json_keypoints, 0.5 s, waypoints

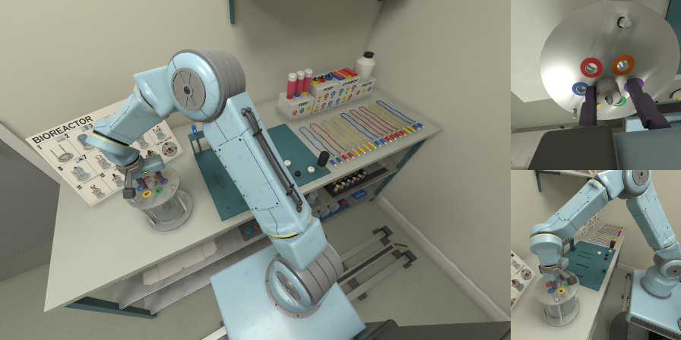R 492 298 185, 0 0 -100, 2 -100 0, 41. Base. Camera 8 151 710, 56 -28 -78, -45 -90 0
{"arm": {"points": [492.9, 297.9, 305.5, 491.7, 328.2, 185.4, 493.2, 266.8, 185.6]}, "base": [0.0, 0.0, 0.000]}

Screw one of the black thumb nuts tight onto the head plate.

{"arm": {"points": [492.1, 300.5, 321.2, 490.8, 330.7, 201.0, 492.3, 269.2, 201.3]}, "base": [0.0, 0.1, 0.000]}
